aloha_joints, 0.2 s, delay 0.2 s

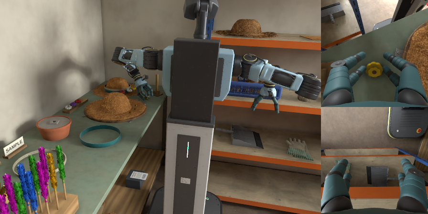R joints 114 117 -123 139 75 -91 -65, 272 -388 845, 0 0 -100, 0 100 0, 112, tips 19 -66 131, 19 66 131, -19 66 131, -19 -66 131. L joints 85 62 -115 66 136 -82 -36, 431 356 790, -28 -56 -78, -89 45 0, 37, tips 19 26 131, 19 -27 131, -19 -28 131, -19 27 131. Torso joints 637. Base. Camera -1184 -82 1386, 91 19 -37, 22 -98 3
[1.482, 1.077, -2.010, 1.157, 2.373, -1.433, -0.622, 0.33, 0.019, 0.026, 0.131, 0.019, -0.027, 0.131, -0.019, -0.028, 0.131, -0.019, 0.027, 0.131, 1.984, 2.037, -2.140, 2.423, 1.305, -1.582, -1.134, 1.00, 0.019, -0.066, 0.131, 0.019, 0.066, 0.131, -0.019, 0.066, 0.131, -0.019, -0.066, 0.131, 0.637, 0.000, 0.000, 0.000]

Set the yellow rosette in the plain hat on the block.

[1.548, 1.130, -2.024, 1.283, 2.274, -1.373, -0.532, 0.27, 0.019, 0.025, 0.130, 0.019, -0.024, 0.131, -0.019, -0.024, 0.131, -0.019, 0.023, 0.131, 1.984, 2.038, -2.140, 2.423, 1.304, -1.582, -1.134, 1.00, 0.019, -0.066, 0.131, 0.019, 0.066, 0.131, -0.019, 0.066, 0.131, -0.019, -0.066, 0.131, 0.637, 0.000, 0.000, 0.000]
